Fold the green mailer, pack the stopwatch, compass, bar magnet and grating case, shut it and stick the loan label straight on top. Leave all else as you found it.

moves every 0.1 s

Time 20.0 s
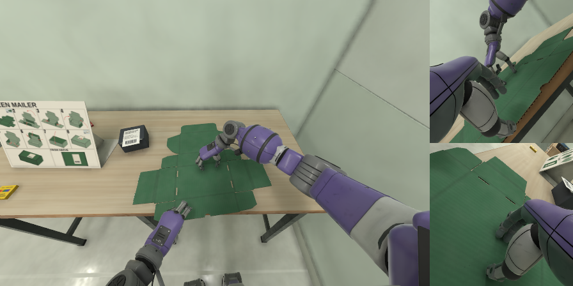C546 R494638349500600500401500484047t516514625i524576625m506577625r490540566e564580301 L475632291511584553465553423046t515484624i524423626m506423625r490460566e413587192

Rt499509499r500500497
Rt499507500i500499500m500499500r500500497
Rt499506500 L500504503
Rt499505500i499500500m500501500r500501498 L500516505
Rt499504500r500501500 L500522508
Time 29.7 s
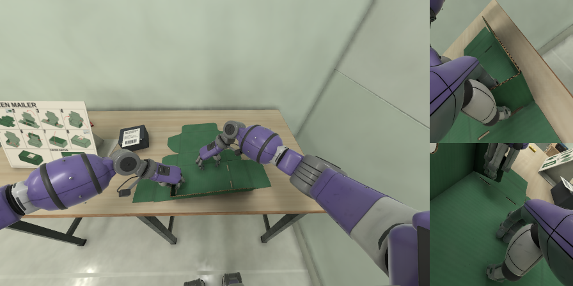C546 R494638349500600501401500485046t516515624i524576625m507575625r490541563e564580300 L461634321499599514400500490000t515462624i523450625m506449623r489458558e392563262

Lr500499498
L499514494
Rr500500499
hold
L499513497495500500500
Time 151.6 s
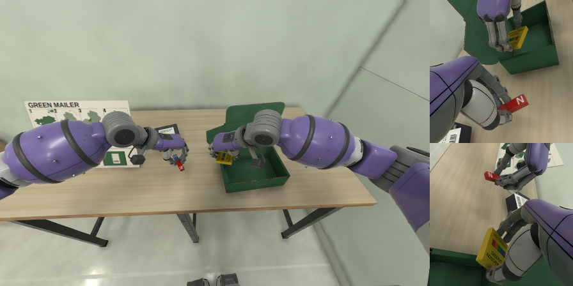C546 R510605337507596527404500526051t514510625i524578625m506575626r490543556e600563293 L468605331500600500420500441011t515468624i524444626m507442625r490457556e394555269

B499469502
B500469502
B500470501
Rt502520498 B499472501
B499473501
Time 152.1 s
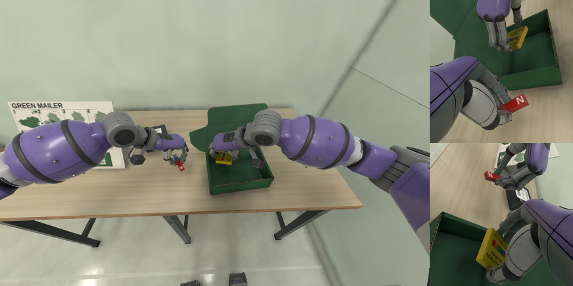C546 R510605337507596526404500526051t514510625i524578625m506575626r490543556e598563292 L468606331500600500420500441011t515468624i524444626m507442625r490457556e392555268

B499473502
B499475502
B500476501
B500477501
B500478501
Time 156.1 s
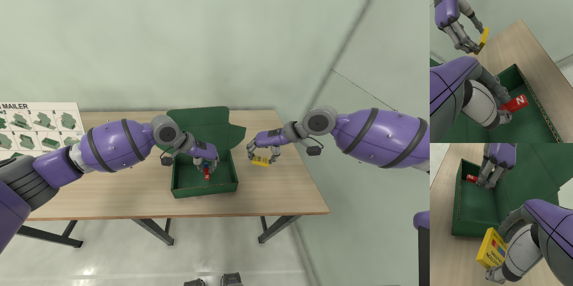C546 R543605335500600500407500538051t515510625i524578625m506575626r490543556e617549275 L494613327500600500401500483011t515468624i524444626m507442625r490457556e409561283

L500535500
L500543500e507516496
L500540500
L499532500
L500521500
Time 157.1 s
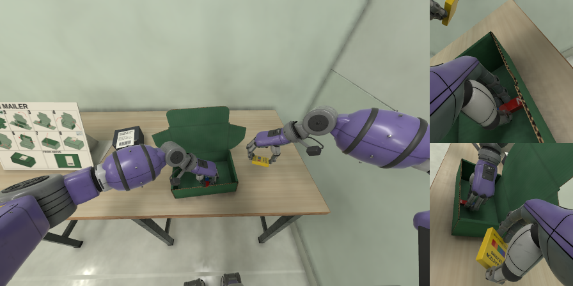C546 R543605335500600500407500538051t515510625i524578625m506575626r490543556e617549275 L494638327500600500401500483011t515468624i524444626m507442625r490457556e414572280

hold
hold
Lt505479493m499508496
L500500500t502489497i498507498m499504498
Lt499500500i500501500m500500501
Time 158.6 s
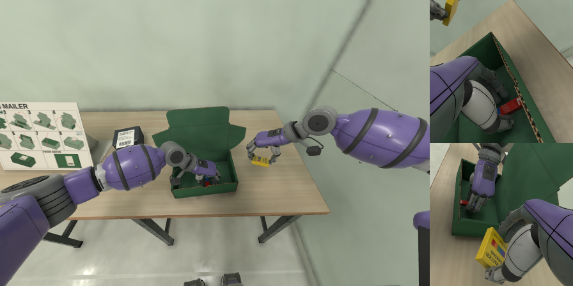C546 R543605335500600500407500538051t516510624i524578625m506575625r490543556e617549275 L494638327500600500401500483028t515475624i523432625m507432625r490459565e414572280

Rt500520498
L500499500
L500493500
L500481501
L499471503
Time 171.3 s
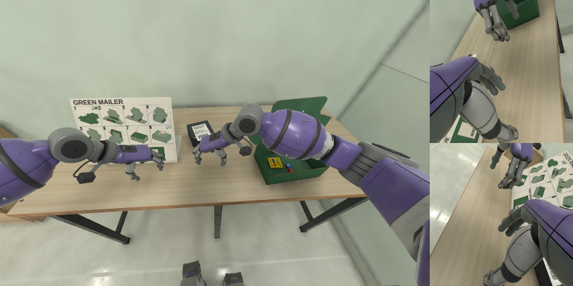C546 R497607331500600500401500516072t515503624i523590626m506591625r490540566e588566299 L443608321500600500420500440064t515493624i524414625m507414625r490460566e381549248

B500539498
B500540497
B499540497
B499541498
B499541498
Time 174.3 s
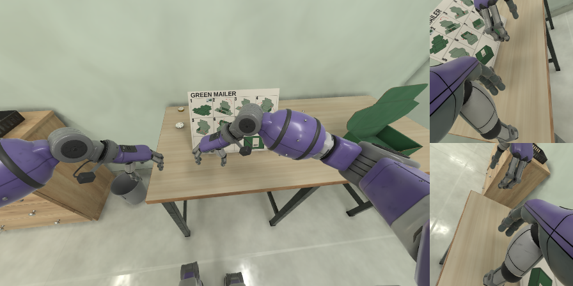C546 R497607331500600500401500516072t515503624i523590626m506591625r490540566e590566299 L443608321500600500420500440064t515493624i524414625m507414625r490460566e383549249

B500534498
B500533498
B500532499
B500531499
B499530498
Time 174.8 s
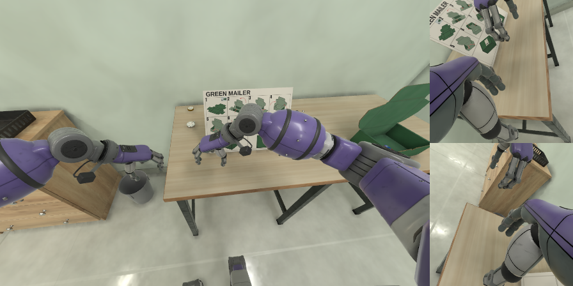C546 R498607331500600500401500516072t515503624i523590626m506591625r490540566e589566299 L444608321500600500420500441064t515493624i524414625m507414625r490460566e381549248

B499530498
B500529498
B500528499
B500527499
B500526499
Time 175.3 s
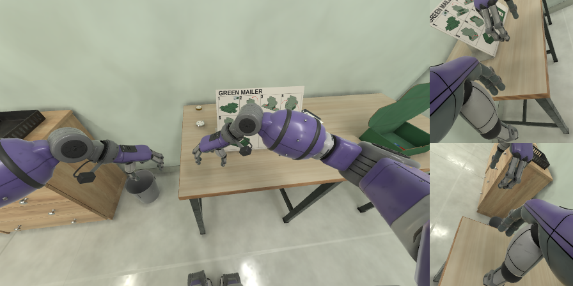C546 R497607331500600500401500516072t515503624i523590626m506591625r490540566e590566299 L443608321500600500420500440064t515493624i524414625m507414625r490460566e382549248

B500525498
B499523498
B499523499
B500522499
B500521499
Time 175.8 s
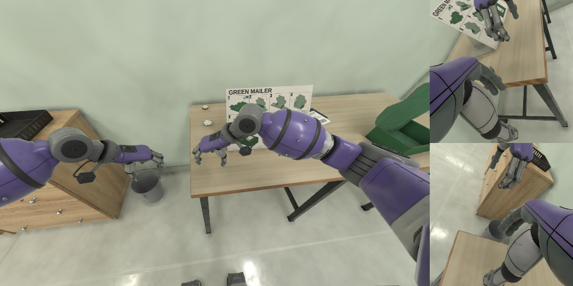C546 R497607331500600500401500516072t515503624i523590626m506591625r490540566e589566299 L443608321500600500420500440064t515493624i524414625m507414625r490460566e382549248

B500519499
B500518499
B500517499
B500516499
B500515499
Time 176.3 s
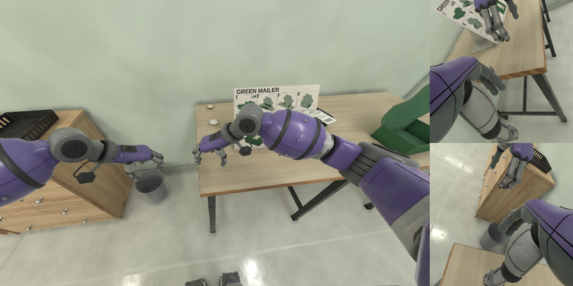C546 R498607331500600500401500516072t515503624i523590626m506591625r490540566e589566299 L443608321500600500420500440064t515493624i524414625m507414625r490460566e382549248

B500514499
B500513500
B500511500
B500510499
B500509499
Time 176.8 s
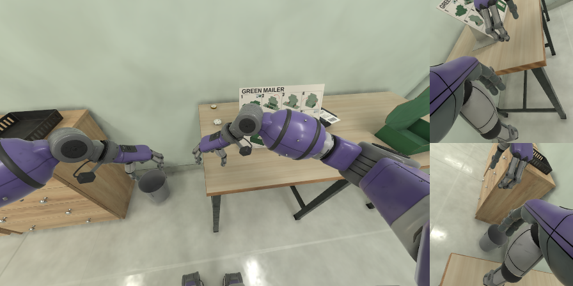C546 R497607331500600500401500516072t515503624i523590626m506591625r490540566e589566299 L443608321500600500420500441064t515493624i524414625m507414625r490460566e382549248

B499507500
B499506500
B500505500
B500504500
B500503500
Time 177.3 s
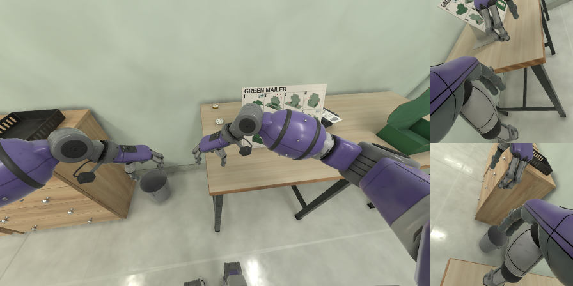C546 R497607331500600500401500516072t515503624i523590626m506591625r490540566e589566299 L443608321500600500420500440064t515493624i524414625m507414625r490460566e381549248

hold
B501501499
B502503496
B503506492
B504509488
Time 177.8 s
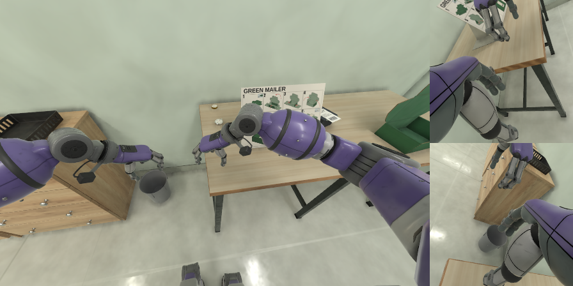C546 R497607331500600500401500516072t515503624i523590626m506591625r490540566e588566299 L443608321500600500420500440064t515493624i524414625m507414625r490460566e381549248

B506512484
B508514481
B509517478
B511520474
B512522470
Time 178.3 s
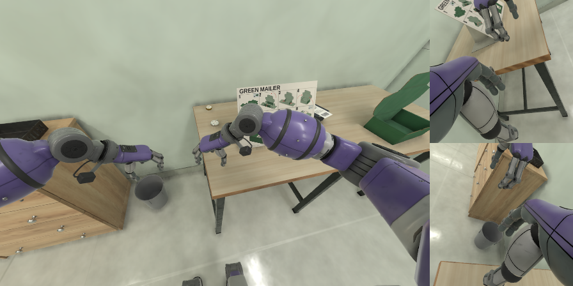C546 R497607331500600500401500516072t515503624i523590626m506591625r490540566e589566299 L443608321500600500420500440064t515493624i524414625m507414625r490460566e382549246

B513524467
B515526464
B517529461
B517530460
B518532457
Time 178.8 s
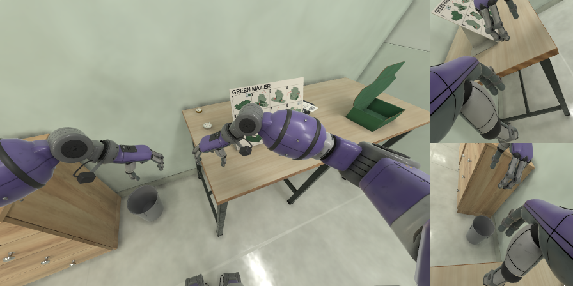C546 R497607331500600500401500516072t515503624i523590626m506591625r490540566e589566299 L443608321500600500420500441064t515493624i524414625m507414625r490460566e383549246

B519534454
B520535452
B521536451
B521537450
B521537450
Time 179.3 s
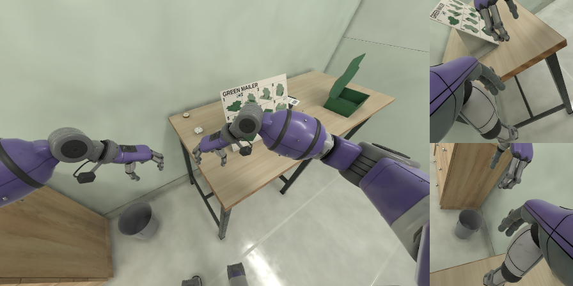C546 R497607331500600500401500516072t515503624i523590626m506591625r490540566e589566299 L443608321500600500420500441064t515493624i524414625m507414625r490460566e383549245

B522538448
B522538447
B522538448
B522538449
B522538449
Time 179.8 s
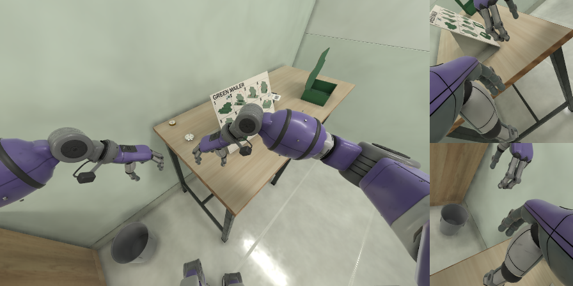C546 R497607331500600501401500516072t515503624i523590626m506591625r490540566e589566300 L443608321500600500420500441064t515493624i524414625m507414625r490460566e383549245

B521537450
B520536451
B520535452
B520534453
B519533455
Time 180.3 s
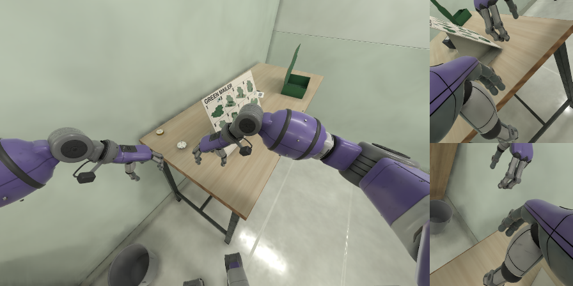C546 R497607331500600501401500516072t515503624i523590626m506591625r490540566e589566300 L443608321500600500420500441064t515493624i524414625m507414625r490460566e383549245

B518532457
B517530460
B516528462
B514526465
B513524468
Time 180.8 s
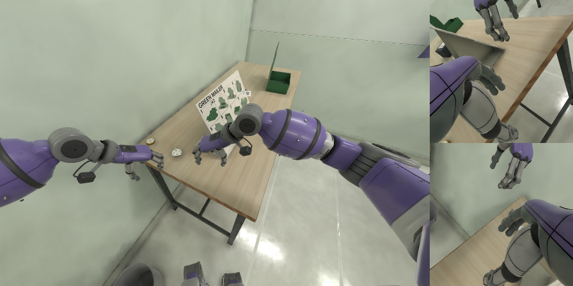C546 R498607331500600500401500516072t515503624i523590626m506591625r490540566e589566298 L444608321500600500420500441064t515493624i524414625m507414625r490460566e381549248

B512522471
B510519474
B509516478
B507513482
B506511485
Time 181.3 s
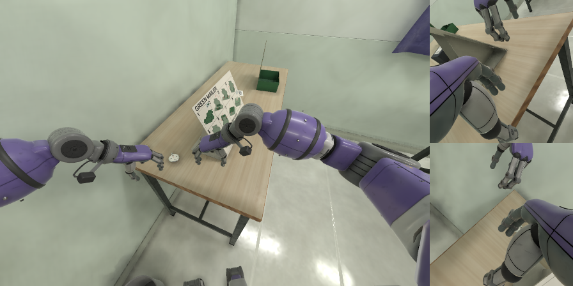C546 R497607331500600500401500516072t515503624i523590626m506591625r490540566e589566299 L443608321500600500420500441064t515493624i524414625m507414625r490460566e382549247

B504508489
B503506493
hold
hold
hold
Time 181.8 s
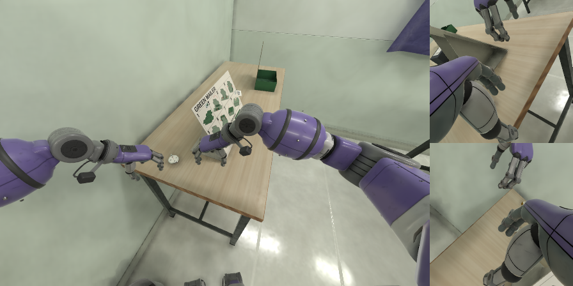C546 R497607331500600500401500516072t515503624i523590626m506591625r490540566e588566299 L443608321500600500420500441064t515493624i524414625m507414625r490460566e381549248

hold
hold
L490504515500492501500
L481507530501485502500
L478509535502483502500
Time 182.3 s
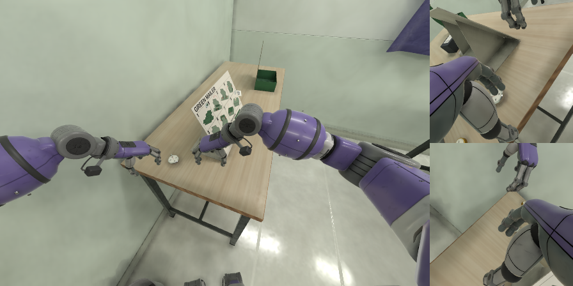C546 R497607331500600500401500516072t515503624i523590626m506591625r490540566e588566299 L438610329499600500429499430064t515493624i524414625m507414625r490460566e382550250

L477509535502482503500
L477509535501481503500
L477508536502482503500
L477508536502482503500
L477509535502482503500
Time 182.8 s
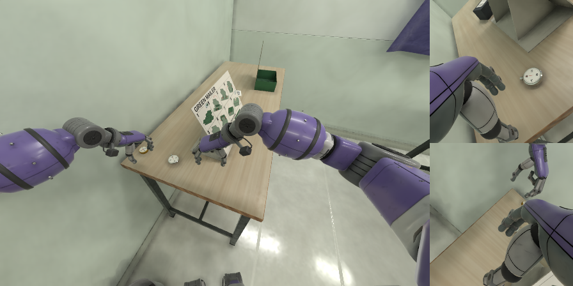C546 R497607331500600500401500516072t515503624i523590626m506591625r490540566e588566299 L425615348494600501457498410064t515493624i524414625m507414625r490460566e386554258

L477509535502482503500
L478509535502482503500e514505521
L478509535502482503500
L477509535502482503500
L477509535502482503500
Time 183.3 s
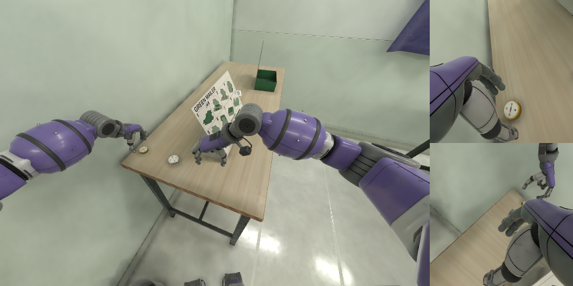C546 R497607331500600500401500516072t515503624i523590626m506591625r490540566e588566299 L414619365489599500486499401064t515493624i524414625m507414625r490460566e395558270

L479508532501484504500
L487505521501490503500
L496502507501496501500
hold
L500500500
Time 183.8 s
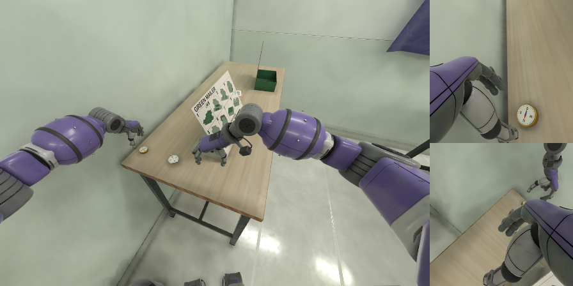C546 R497607331500600500401500516072t515503624i523590626m506591625r490540566e588566299 L408622374487599499502500400064t515493624i524414625m507414625r490460566e402559277

hold
hold
hold
hold
L502516499
L505532498
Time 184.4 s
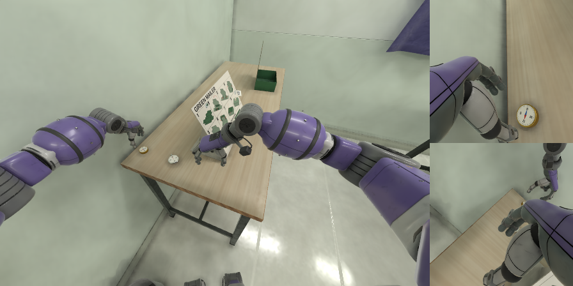C546 R497607331500600500401500516072t515503624i523590626m506591625r490540566e588566299 L408622374486599500502500400064t515493624i524414625m507414625r490460566e403561278

L504534498501500500500
L502526499
L500520500502500501500
L500517500
L500510500501500500500
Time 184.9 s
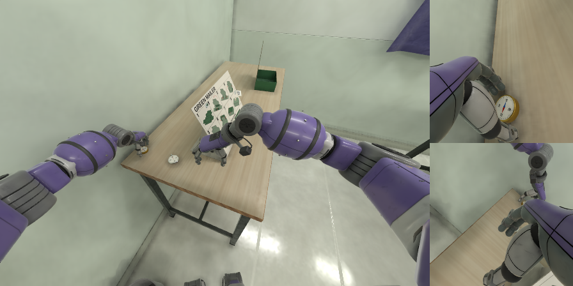C546 R497607331500600500401500516072t515503624i523590626m506591625r490540566e588566299 L409637373486599501502501400064t515493624i524414625m507414625r490460566e407567278

hold
hold
hold
Lt500495500i500505500m500505500
hold
Lt500495500i500505500m500505500
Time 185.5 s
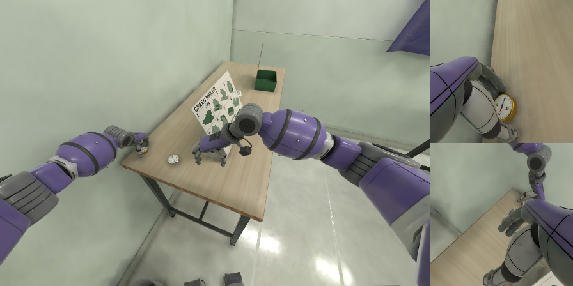C546 R497607331500600500401500516072t515503624i523590626m506591625r490540566e588566299 L409639373486599502502502400059t515492624i523418625m507418626r490460566e407567278

Lt500495500i500505500m500505500
Li500505500m500505500
Lt501495500i500505500m500505500
Lt501495500i500505500m500505500
Li500505500m500506500
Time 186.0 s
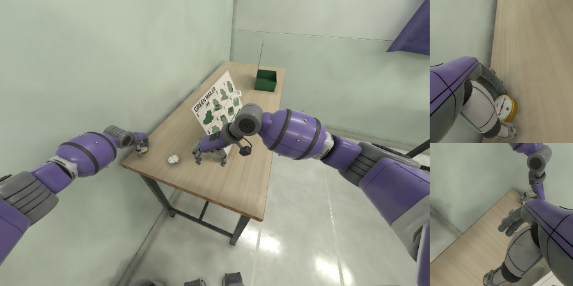C546 R497607331500600500401500516072t515503624i523590626m506591625r490540566e588566299 L409639373486599502502502400047t515487624i523425625m507425626r490460566e407567278

L499501500t500495500i500505500m500506500
Lt500495500i500505500m500506500
Lt500495500i500505500m500506500
Lt500499500i500505500m500501500
Li500505500
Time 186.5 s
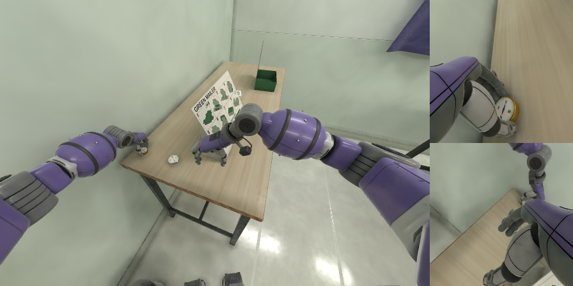C546 R497607331500600500401500516072t515503624i523590626m506591625r490540566e588566299 L409639373486599502502502400039t515485625i524431626m507431626r490460566e407567278

Lt500494499i500502499m499504498
Lt501486498i499504498m499508497r500500498
Lt502480497i499508498m499511497r500500497
Lt502479496m500511497
Li499509498r500500497
Lr500500497
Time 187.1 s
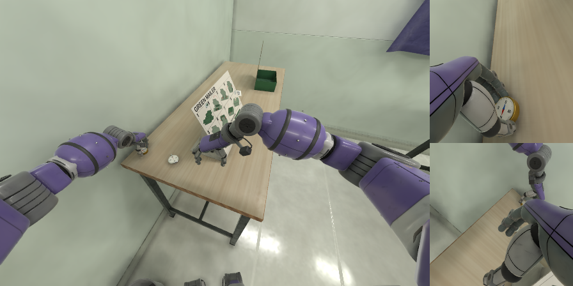C546 R497607331500600500401500516072t515503624i523590626m506591625r490540566e588566299 L409639373486599502502502400036t515484624i524432625m506432626r490459563e407567278

hold
Lr500500497
hold
L500502500
Lt501480496r500499498
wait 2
R485505510503499499500 L500489500r500499499
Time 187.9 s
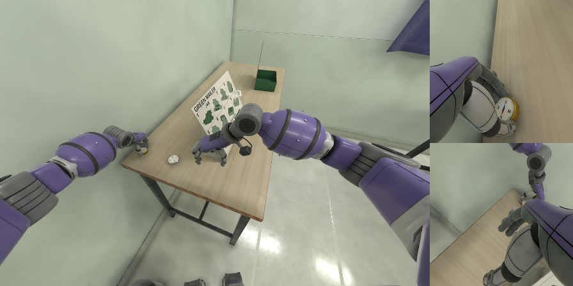C546 R497607331500600500401500516072t515503624i523590626m506591625r490540566e588566299 L409639373486599502502502400036t515484624i524433625m506432626r490458557e407567278

R470509519506499499500 L500477499e488488497
R463510522508499499500 L499471498500501500500e484485495
R464511521508499499500 L501474493499502500500
R464511521508499499500 L504478487499503500500
R464510523509498499500 L504477484500504500500
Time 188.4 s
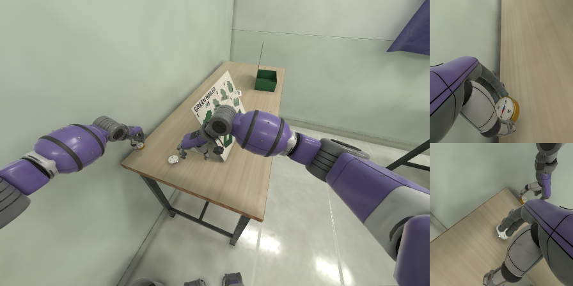C546 R479612342502599513401500514072t515503624i523590626m506591625r490540566e570570305 L410626370486599502499502400036t515484624i524433625m506432626r490458556e399561274

R465511522509498499500 L504482481499505499500
R463511522509499499500 L505483478499506499500
R464511522508499499500 L505483477499506500500
R464511522508499499500 L505483476499507500500
R465510522509499500500 L505484476499507500500
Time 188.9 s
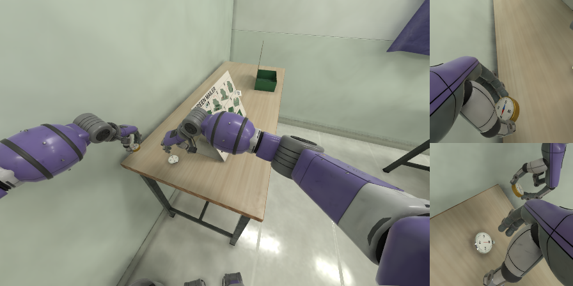C546 R460618355504596526401501511072t515503624i523590626m506591625r490540566e548570308 L412616358486599503488501401036t515484624i524433625m506432626r490458556e390557263

R467510520508498500500 L505485478499506500500
R479506512505499500500 L503491487
R493502504503500500500 L501497496499501499500
hold
hold
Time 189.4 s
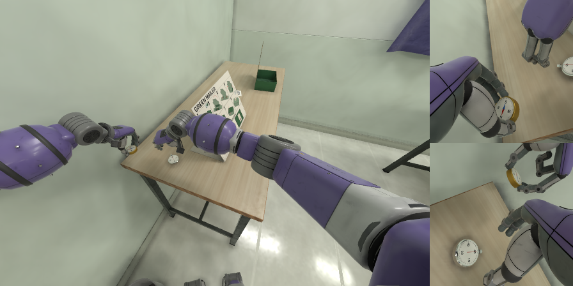C546 R451621360504594534401500510072t515503624i523590626m506591625r490540566e537569308 L414612352486599503483500402036t515484624i524433625m506432626r490458556e386554259

R500518495
R500534491
R501535491500500501500
R501526496500500503500
R501521500500500504500
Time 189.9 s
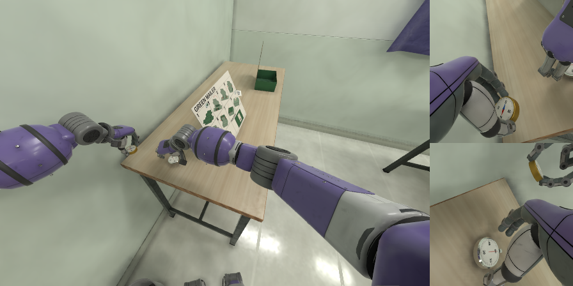C546 R451634357502594534401498510072t515503624i523590626m506591625r490540566e537575304 L414612352486599503483500402036t515484624i524433625m506432626r490458556e387554259

R501518501501500503500
R501511500501500502500
hold
Rt500501500
Lt500480496r500499499
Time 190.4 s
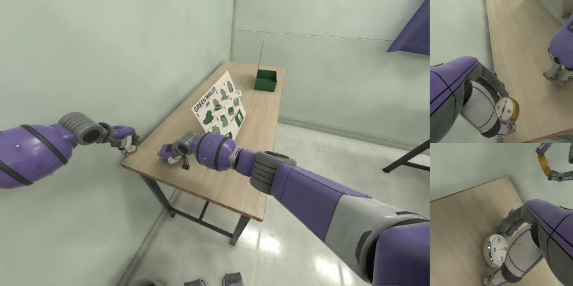C546 R451638358499594535401495510073t515503624i523590626m506591625r490540566e537577302 L414612352486599503483500402036t515484624i524433625m506432626r490458556e387554259

Rt500503500i500498500m500497500
Rt500505500i500496500m500495500
Rm500495500
Rt501506500i500496500m500495500 L500500500
Rt501506500i500496500m500495500
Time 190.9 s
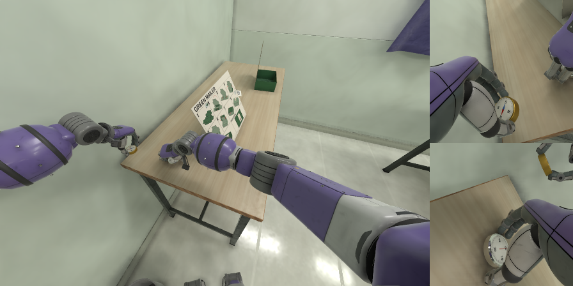C546 R451639358499594535401495510065t514505624i523586626m506585625r490540566e537577302 L414612352486599503483500402036t514483624i524433625m506432626r490457555e387554259

Ri500496500m500495500
R499501500t501506500i500496500m500495500
Rt501506500i500495500m500495500
R500501500m500495500
Rt501505500i500495500m500495500
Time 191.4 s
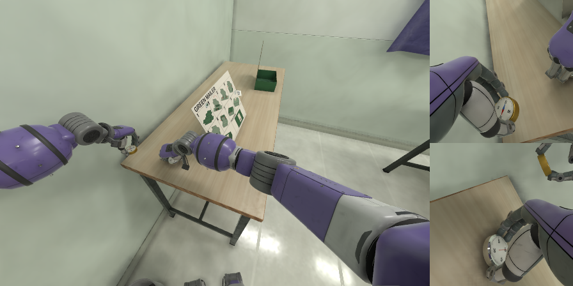C546 R451639358499594535401495510051t514512624i523580626m506577625r490540566e537577302 L414612352486599503483500402036t514483624i524433625m506432626r490457555e387554259

Rt501505500i500495500m500495500
Ri500495500m501500500
Rt501500501i501495500
Ri501495500
Rt501504500i500498499m500497499
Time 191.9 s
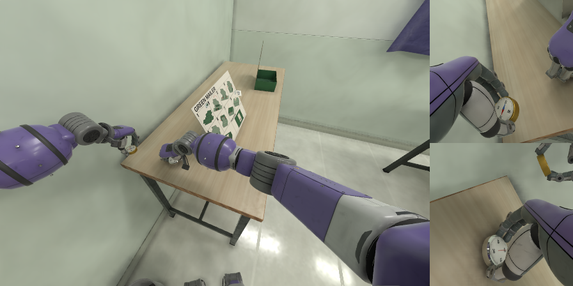C546 R451638358498594535401494510048t514513625i524576626m507576626r490540566e537577302 L414612352486599503483500402036t514483624i524433625m506432626r490457555e387554259

Rt501512499i499496499m499494499r500500498
Rt502520497i499492499m499491498r500500497
Rt503521497i499491499m499491498
Rt503521496i499490498m500490497r500500497
Ri499489498r500500497
Rm500491498
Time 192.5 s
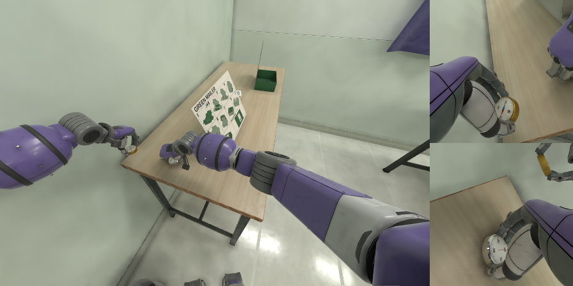C546 R451638358498594535401495510044t514515624i524576625m506574625r490540562e537577302 L414612352486599503483500402036t514483624i524433625m506432626r490457555e387554259

R500502500r500500497
hold
Rr500501497 Lt502480496
hold
hold
Rm501492498r500501499
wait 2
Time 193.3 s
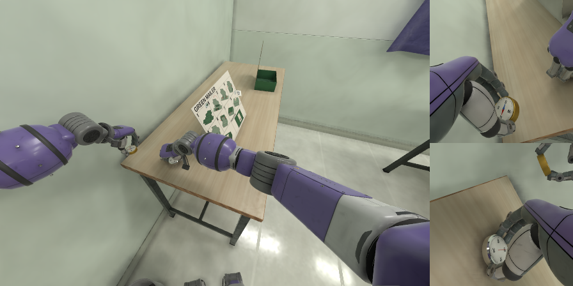C546 R451638358498594535401494510044t515515624i524575625m506573625r490542557e537577302 L414612352486599503483500402036t515483624i524433625m506432626r490457555e386554259

R501483500t501520496r499501499e507492507 L512499494500505500500
R503465499 L524497487500511500500
R510459496500501500500 L529495484500513500500
R520467491499502499500 L529497483500513500500
R530476487498502499500 L528497484500512500500e498496498
